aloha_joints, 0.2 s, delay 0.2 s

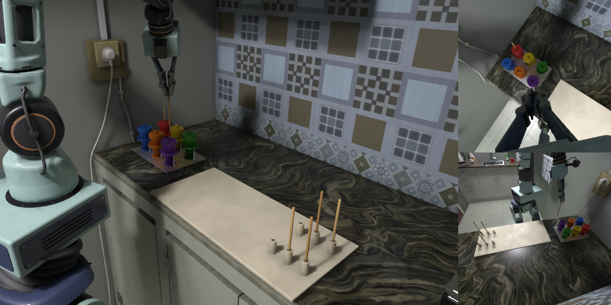R joints 32 0 26 116 14 48 -42, 475 4 285, 29 16 -94, 47 -88 0, 5. Torso joints 390. Base. Camera -378 -642 560, 81 41 -42, 46 -89 2
[0.557, 0.008, 0.450, 2.026, 0.247, 0.842, -0.736, 0.03, 0.390, 0.000, 0.000, 0.000]

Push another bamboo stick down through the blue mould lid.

[0.479, 0.189, 0.630, 1.867, 0.094, 0.830, -0.594, 0.00, 0.391, 0.000, 0.000, 0.000]
